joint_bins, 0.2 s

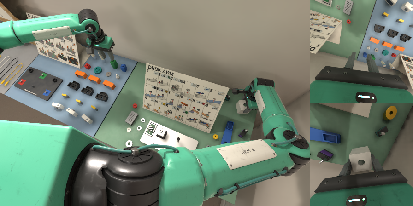R joints 34 62 -60 57 -99 59 -105, 511 -669 73, 1 0 -100, 100 10 1, 56. L joints 85 21 -97 86 -95 81 -125, 622 47 321, 0 0 -100, 19 98 0, 37. Torso joints 872. Base. Camera 89 -326 968, 41 15 -90, 11 -99 -11

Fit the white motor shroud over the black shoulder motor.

119 148 127 157 131 125 114 107 128 128 128 128 128 128 128 85 128 128 128 128
